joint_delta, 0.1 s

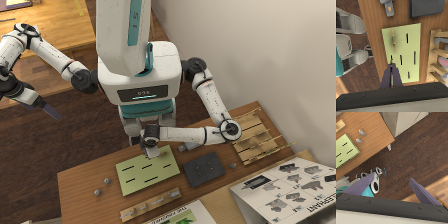R joints 70 138 -37 132 -51 107 -144, 130 -440 320, 0 0 -100, -48 -88 0, 128. L joints 85 17 -90 118 -98 83 24, 323 -27 112, 3 -16 -99, 98 22 0, 4. Torso joints 384. Base. Camera 543 21 1008, -44 9 -90, 16 99 3

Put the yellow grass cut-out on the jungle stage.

L460504460494439467493496 B500500500
